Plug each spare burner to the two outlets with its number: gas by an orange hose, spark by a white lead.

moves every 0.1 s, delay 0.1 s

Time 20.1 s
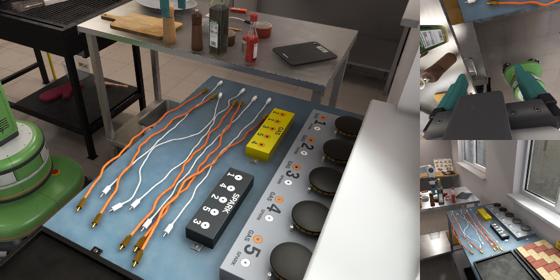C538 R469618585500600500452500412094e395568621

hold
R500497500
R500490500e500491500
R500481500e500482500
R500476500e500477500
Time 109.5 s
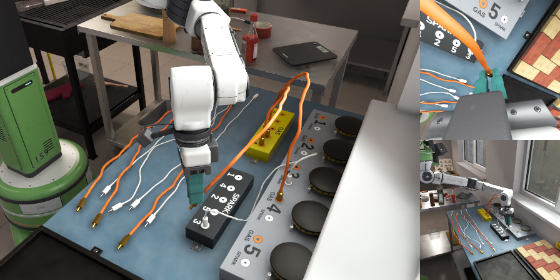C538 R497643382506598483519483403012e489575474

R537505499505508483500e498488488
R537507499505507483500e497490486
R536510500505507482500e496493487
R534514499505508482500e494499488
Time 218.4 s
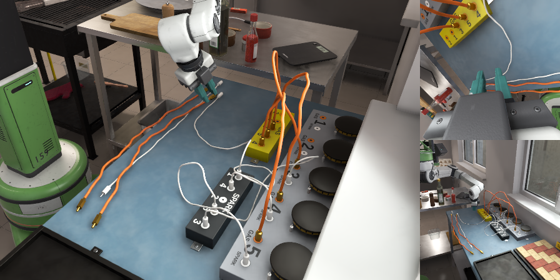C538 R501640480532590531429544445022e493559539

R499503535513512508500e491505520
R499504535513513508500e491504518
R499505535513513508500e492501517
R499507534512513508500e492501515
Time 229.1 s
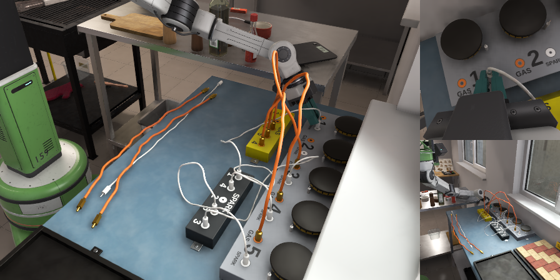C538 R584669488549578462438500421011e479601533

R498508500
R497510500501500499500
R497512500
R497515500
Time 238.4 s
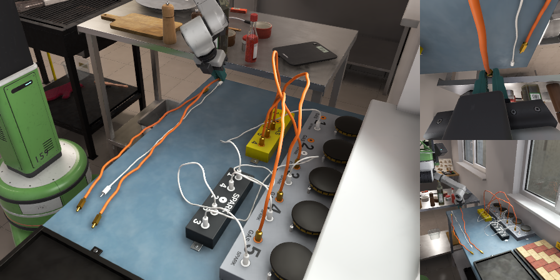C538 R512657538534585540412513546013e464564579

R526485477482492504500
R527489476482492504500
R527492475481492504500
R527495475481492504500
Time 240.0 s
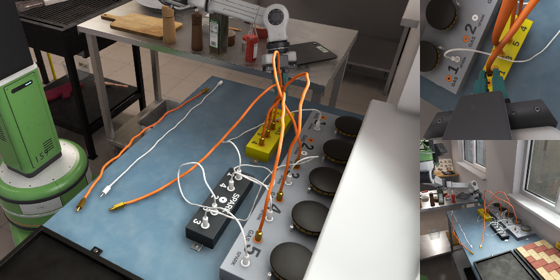C538 R558654497511586451401505486013e474590556

R509525491489495502500
R503522497494497501500
R499517500
R493510503
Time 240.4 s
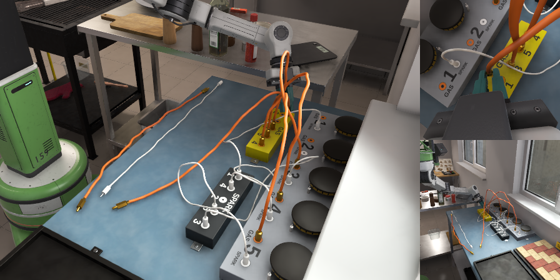C538 R561664494512579440402500479013e475597546

R488505506
R486500508e488503516
R488497507e490501515
R493497504e494500509
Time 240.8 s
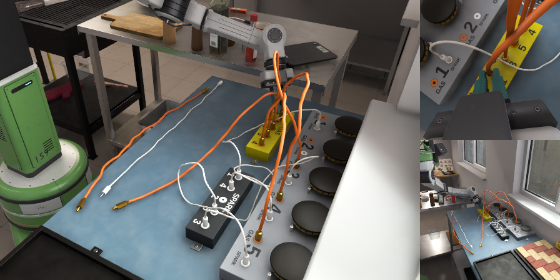C538 R557666496513580441402500479013e472600549

R497499501
hold
hold
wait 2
R499502501
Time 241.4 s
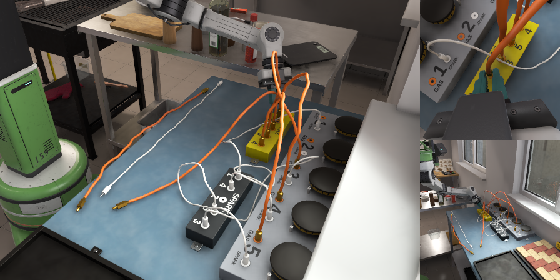C538 R555665497512580441402500480013e470600551

R498505501
R499507500
R500506500
R500506500
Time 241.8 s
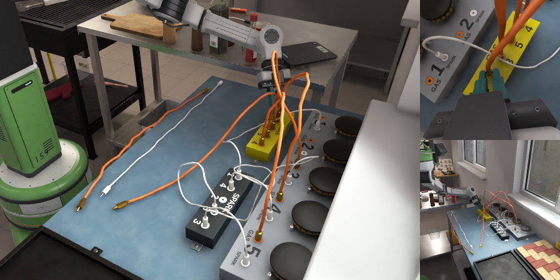C538 R555668497512580441402500479013e470601550

R499506500
hold
hold
hold
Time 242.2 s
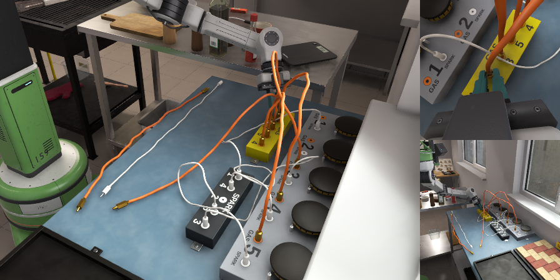C538 R555669497512579440402500480013e470601549

hold
R499506500
R499510500500500499500
R498512500
R498514500
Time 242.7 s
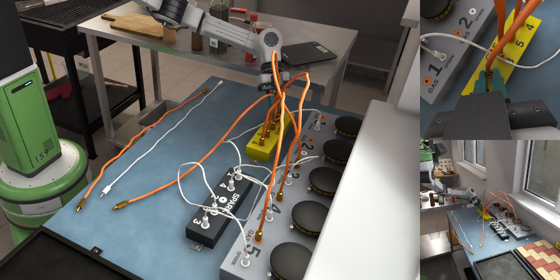C538 R555670497513578439402501480013e470602549

R498516500
R498515500503500500500
R498516500
hold
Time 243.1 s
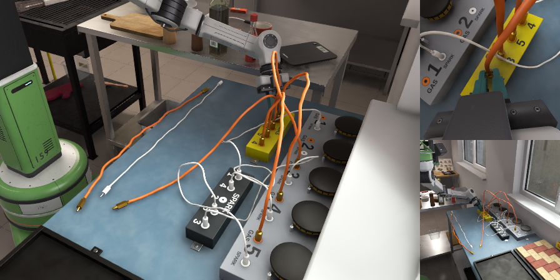C538 R555671497514577438402502479013e469603548

hold
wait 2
R498506500503500502500
R499499500503500503500
R500497501
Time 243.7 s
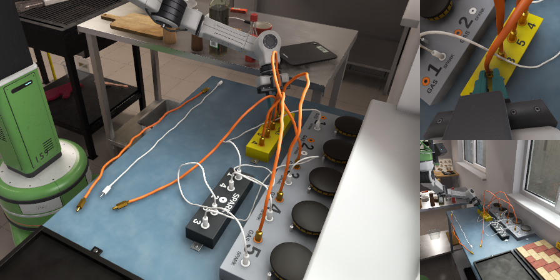C538 R555671497514577438402502479013e469603548

hold
R500497501
hold
hold
R500497501500500500510
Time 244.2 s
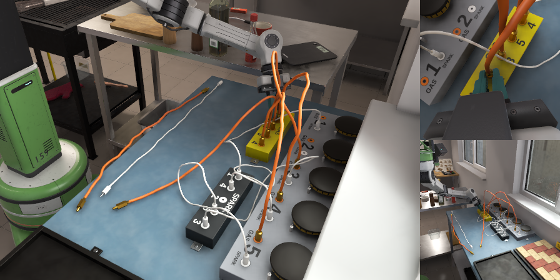C538 R555671497512579440402500480013e470602548

hold
hold
hold
hold
hold
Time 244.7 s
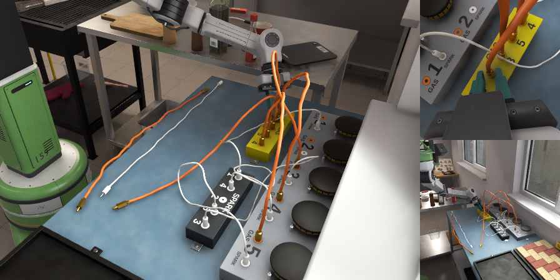C538 R555670497513579440402500479023e470602548

hold
hold
hold
R497489504
R494476509500499501500e494491520
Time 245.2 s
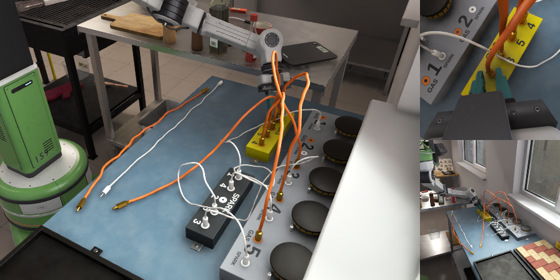C538 R555670497512579440402500479023e470602549

R490465511502497503500e492485528
R485462508503494507500e492482528
R479462501504491511500e494481525
R475466494505488513500e496481521
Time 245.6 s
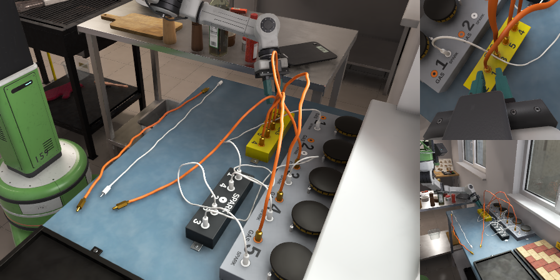C538 R552660500512581442403498476023e467597558

R471473487506487515500e499482516
R469478482505487515500e502484511
R468483478505488515500
R468487476506488515500
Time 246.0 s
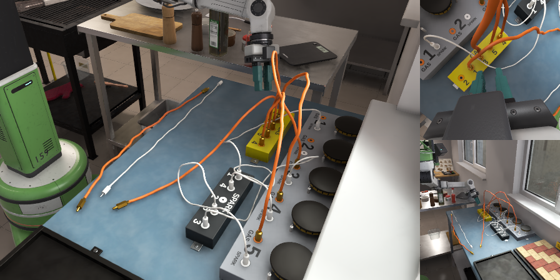C538 R540646496505587451412481457023e466590566

R469490474506487515500
R469493473505487515500
R468495472505487515500e511493492
R469496471506487515500
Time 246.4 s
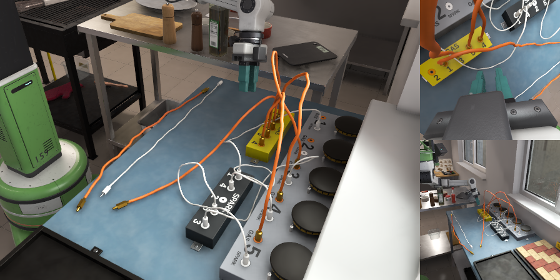C538 R527641486495590458427468440023e468586565

R470497470506487515500
R470498470506487515500
R470499470505487514500
R470500470505487514500e512502483
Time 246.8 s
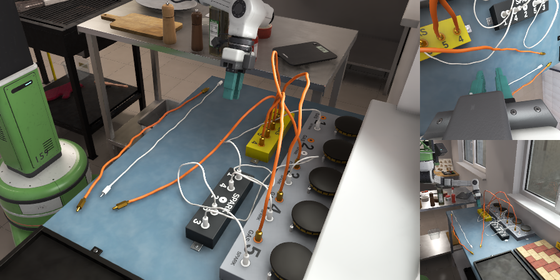C538 R514640474483592464448460425023e474585560

R470501470506487515500
R470501471506488515500
R469502470505487515500
R470503471505487514500
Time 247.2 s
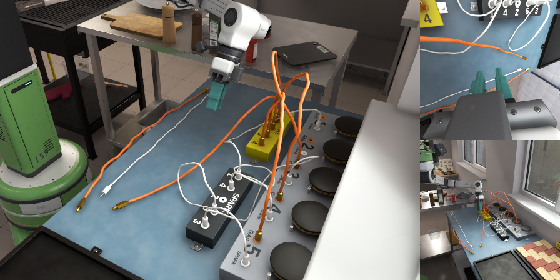C538 R502640461470590467471458414023e478587552

R471505471506487514500e506509479
R471507471506487514500e505510479
R471509471506487514500e502514479
R470510472505487515500e499517480
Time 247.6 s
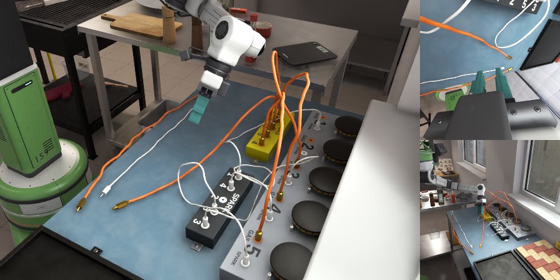C538 R490643449459585467496463407023e481591544

R470512473505487515500
R471515474505487514500
R473518474506487514500
R473521476506487514500
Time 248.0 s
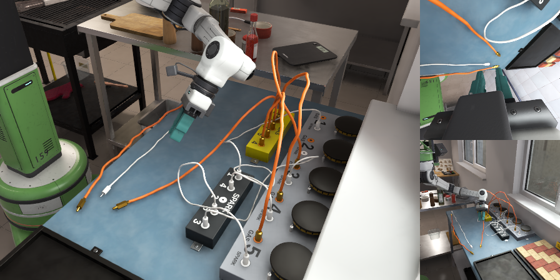C538 R477648437448578465521472406023e479599535

R475524478506487514500
R476527480505487514500e486522485
R479530482505487514500
R481530484505488513500
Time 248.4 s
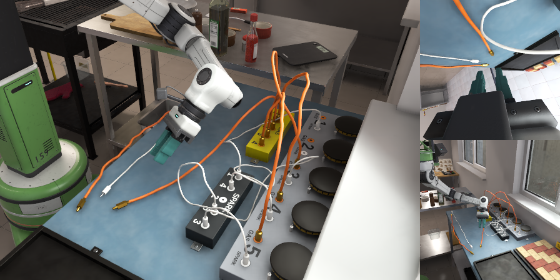C538 R467658428439569461543487411023e474608528

R485527489504491510500
R490521493503494507500
R495511497501496503500
hold
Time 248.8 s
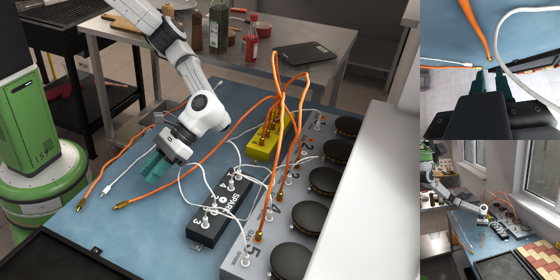C538 R460669423435562456556500417023e468616523

R500500500
hold
hold
hold
R486506492500499500500
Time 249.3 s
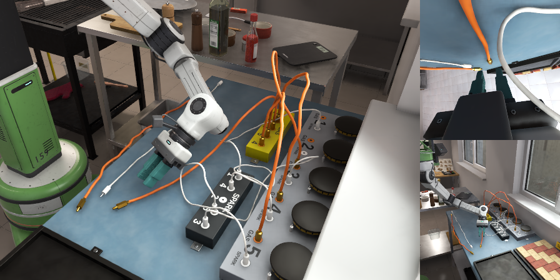C538 R460670422435562455557500418023e467617523

R473514484500497500500
R468517481e489511490
R476516484
R484514489
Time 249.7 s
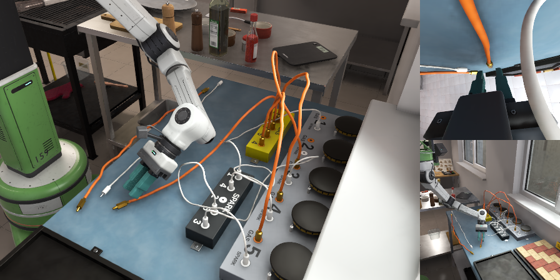C538 R450675416436561454559500419023e463620521

R490512493
R496508497
R499505499
hold
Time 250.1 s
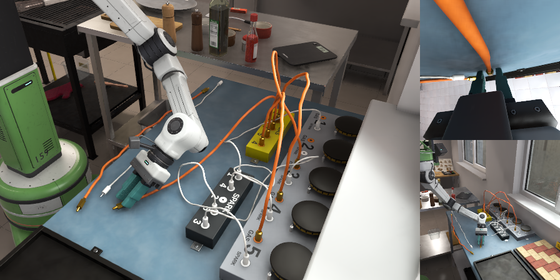C538 R447680414436561453559500419023e461622518

R500501500
R500500500500500500477
hold
hold
R500500500
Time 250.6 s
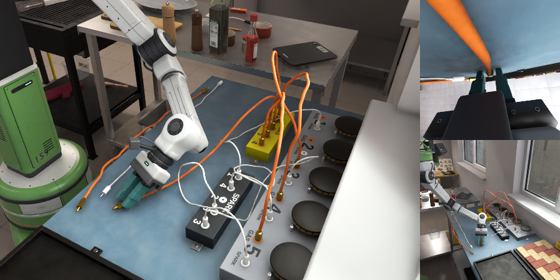C538 R447680414436561453559500419023e461622517

hold
hold
hold
hold
R500497500
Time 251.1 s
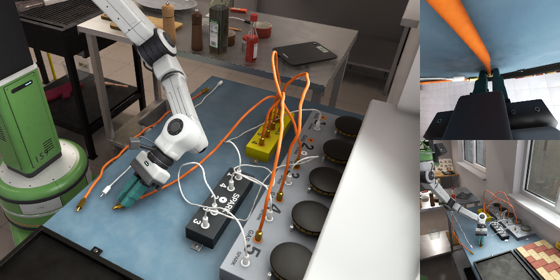C538 R447680414436561453559500419013e461622517

R500493500
R500483500501500499500
R501473501501501497500
R504462504501502494500e521481510
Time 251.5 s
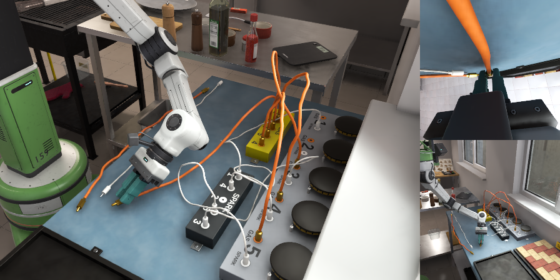C538 R447676414437563454559500419013e462622518

R506454506502504492500
R510450510503504490500
R514449513503504490500
R520452518502505489500e528465512
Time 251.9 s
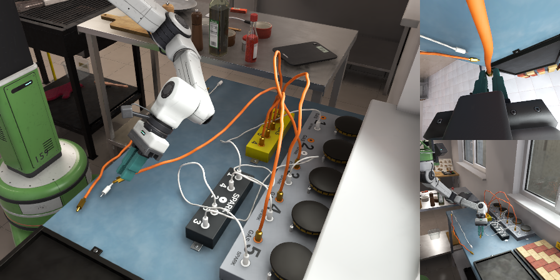C538 R449660416442570458555496417013e472612522

R524456522502505489500e526463514
R528460526503505490500e521464517
R532465530503504490500e516465520
R535470533503504489500e512466523
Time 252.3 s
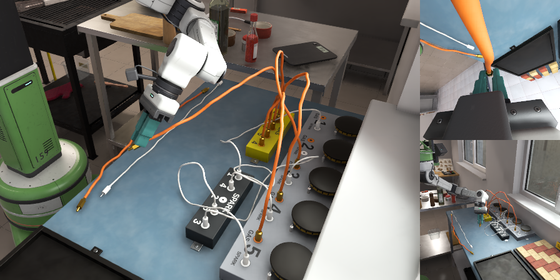C538 R461639427453581465548490413013e483597528

R537475535503505489500e509468525
R539480536503505489500e506469525
R541484537503505489500
R542487538503504489500
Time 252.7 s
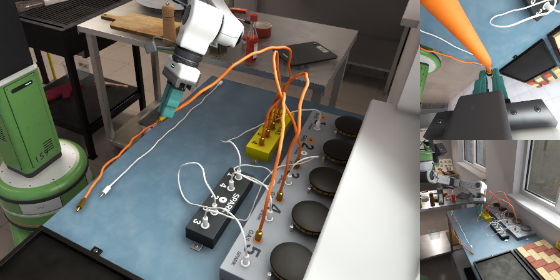C538 R477629441465589471540487410013e486584539

R542490539503504488500
R542494540503504488500e495478525
R543495539503505488500e494479524
R543496539503505489500e493482522
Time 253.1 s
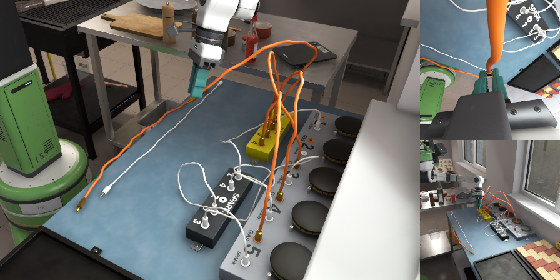C538 R494626458479595477532484407013e485574550

R543497539503504489500e492484521
R543498540503504488500e491485520
R543497539503504488500e490486520
R543497539503504488500e490488518
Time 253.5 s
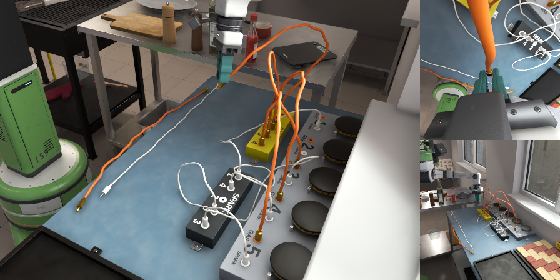C538 R512625474493598481523484404013e481567559

R544498538503505489500e492490514
R545498536503505488500e494491510
R547498534503504488500e495493508
R549499531503504488500e498494504
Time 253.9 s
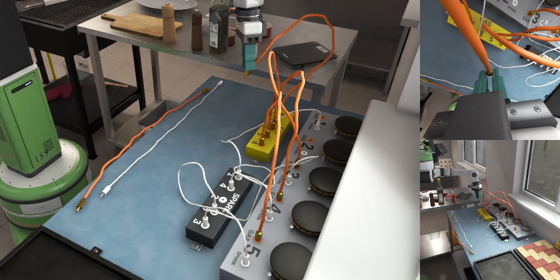C538 R528624488506599485515484402013e478563565

R551500528503504488500
R553501523503504488500
R555502518503505488500
R557504511503505488500e512501483
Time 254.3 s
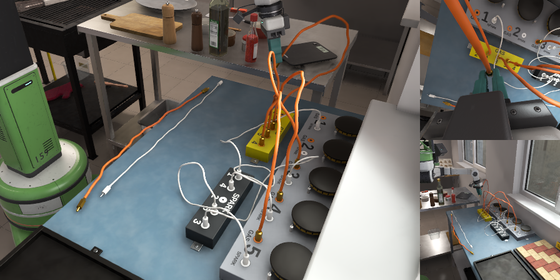C538 R552624501523597489506487401013e478562565

R557507505503504488500e514504478
R555513499503504487500e517507473
R552521495503504488500
R545530494503504488500
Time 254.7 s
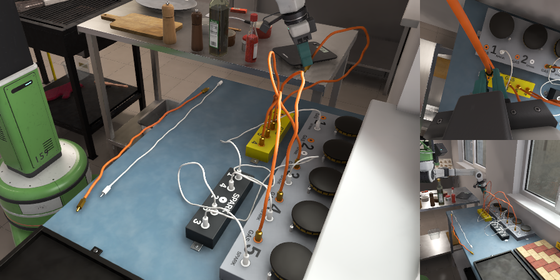C538 R576628503538592491497491400013e484564556

R537540495502504488500
R527547496502504488500
R519551496502504488500e499529480
R511550496502504489500
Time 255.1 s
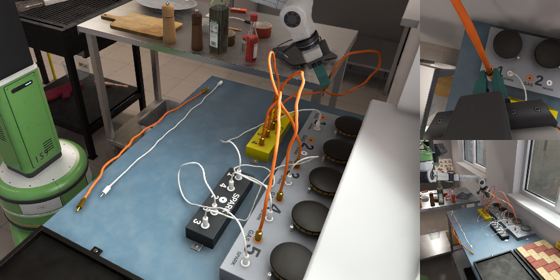C538 R590645502552585491490496401013e488574544

R506545497502504490500
R502536498
R500526498500501497500
R499513499
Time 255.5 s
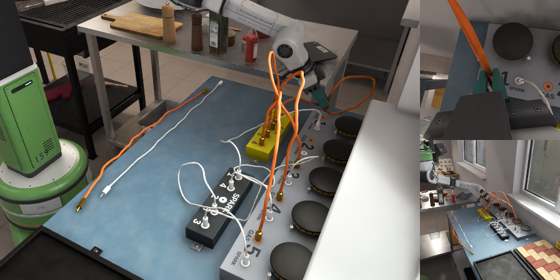C538 R593661502560580491486500401013e486584538

R499505499
hold
hold
hold
hold
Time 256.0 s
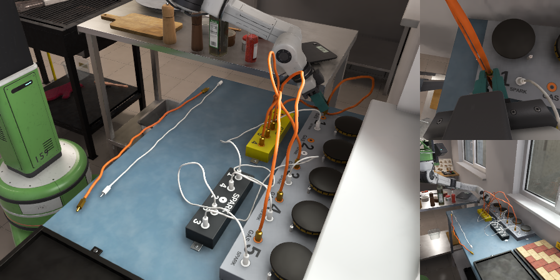C538 R593664502561579491485500401013e486587536

R498503500
R497506501
R498508501
R499507500
R499506499
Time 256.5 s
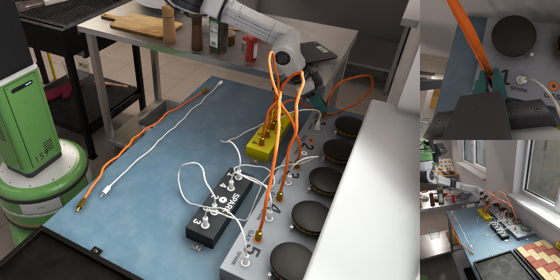C538 R592666502561579491485500401013e485588536

R499506500
R499506500
hold
hold
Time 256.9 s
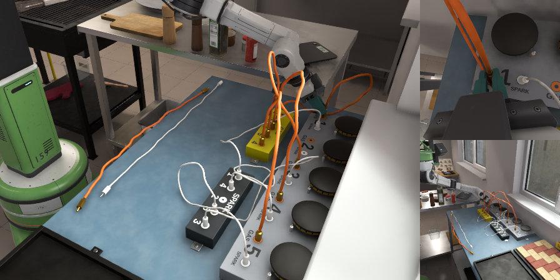C538 R592668502561578491485500401013e485589535

hold
R498506499501500500500
R498510499
R498512499500500500500
